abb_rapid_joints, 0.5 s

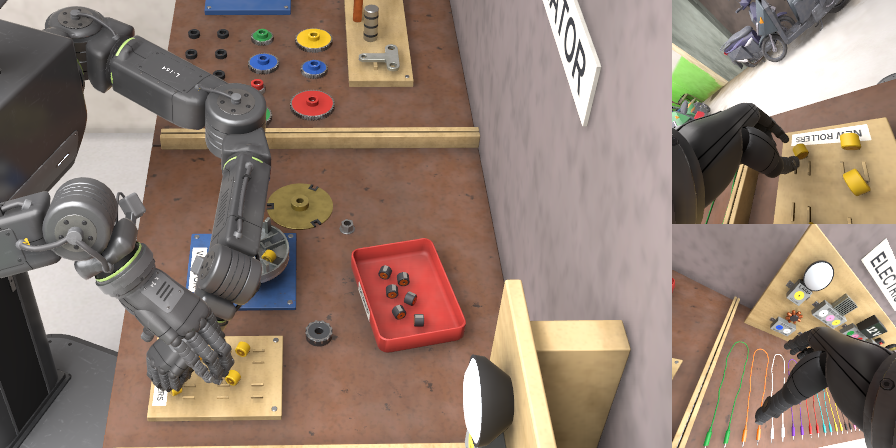R joints 141 54 -120 90 99 -72 32, 561 -308 341, 0 0 -100, 100 0 0, 81, tips 13 -10 103, 18 89 104, 3 90 105, -11 90 102, -24 88 86. L joints 84 -2 -93 68 117 -64 -61, 436 -169 50, 0 0 -100, 55 84 0, 12, tips 12 -22 104, 13 -57 106, 5 -36 62, -8 -34 56, -18 -33 50. Torso joints 633. Base. Camera 979 -905 1235, -27 66 -70, 92 39 1
T_ROB_R: MoveAbsJ [141.0,53.8,-120.1,89.9,98.6,-71.6,32.5], vmax, fine, tool0;
T_ROB_R: g_MoveTo 80.6;
T_ROB_R: Set_thumb [12.5,-10.4,103.3];
T_ROB_R: Set_index [17.7,89.0,104.3];
T_ROB_R: Set_middle [3.3,89.6,105.3];
T_ROB_R: Set_ring [-10.5,89.9,102.2];
T_ROB_R: Set_little [-23.7,87.8,85.8];
T_ROB_L: MoveAbsJ [83.6,-2.0,-93.4,68.5,117.0,-63.9,-61.5], vmax, fine, tool0;
T_ROB_L: g_MoveTo 12.5;
T_ROB_L: Set_thumb [12.3,-21.8,104.5];
T_ROB_L: Set_index [12.9,-57.4,105.6];
T_ROB_L: Set_middle [5.1,-36.4,62.2];
T_ROB_L: Set_ring [-8.4,-34.2,55.7];
T_ROB_L: Set_little [-17.9,-32.9,49.8];
Set_torso [633.2];
Set_base [0.0,0.0,0.0];

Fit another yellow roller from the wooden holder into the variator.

T_ROB_L: MoveAbsJ [81.6,-2.0,-93.8,67.8,115.6,-63.1,-62.5], vmax, fine, tool0;
T_ROB_L: g_MoveTo 12.9;
T_ROB_L: Set_thumb [12.4,-22.2,104.5];
T_ROB_L: Set_index [12.0,-57.1,105.7];
T_ROB_L: Set_middle [5.1,-36.5,62.4];
T_ROB_L: Set_ring [-8.5,-34.1,55.0];
T_ROB_L: Set_little [-17.7,-33.0,49.8];
Set_base [0.0,-0.1,0.0];
